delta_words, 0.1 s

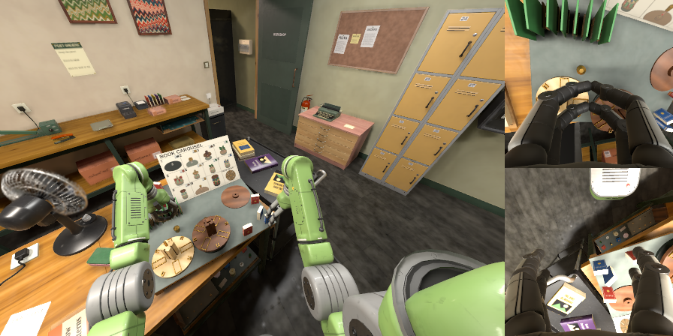R 138 587 395, 0 100 0, -97 0 -24, 126, tips 18 -74 147, 18 74 147, -18 74 147, -18 -74 147. L -350 603 416, 10 99 13, 75 -16 64, 0, tips 18 8 143, 18 -3 142, -18 -5 142, -18 6 142. Base. Head -14 40. Camera 797, 0 64 76, 100 0 0

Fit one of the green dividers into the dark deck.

R right 0 L left 51 down 12 away 3 ccw 2 tipright 2t500502502i500497502m500499501r500501501 B500500500
